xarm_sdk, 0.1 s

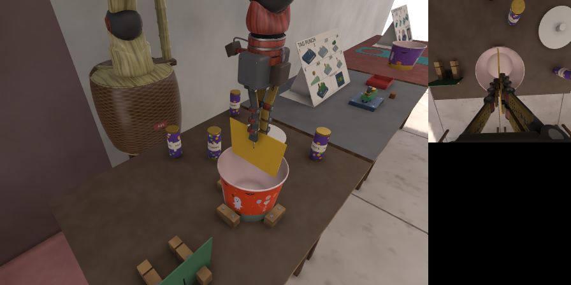R 731 -4 234, -1 0 -100, -8 100 0, 1. Camera 1015 -343 528, -64 49 -59, 62 78 -2
arm.set_servo_cartesian([731.1, -4.2, 233.7, 179.8, -0.6, -175.2])
arm.set_gripper_position(9)

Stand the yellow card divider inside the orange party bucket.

arm.set_servo_cartesian([728.6, -3.8, 197.1, 180.0, -0.3, -175.2])
arm.set_gripper_position(1)
